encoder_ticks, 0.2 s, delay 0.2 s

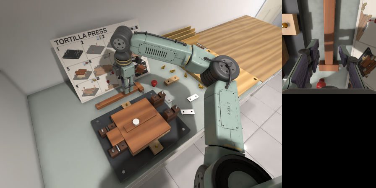R joints 32 107 -79 94 108 -99 -43, 714 156 946, 0 0 -100, 95 32 0, 42. Torso joints 597. Base. Camera 261 218 1444, 60 -19 -78, -26 -96 3
2410,3263,1144,3117,3275,921,1554,42,597,0,0,2048

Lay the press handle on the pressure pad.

2413,3255,1139,3127,3267,929,1558,42,597,0,0,2048
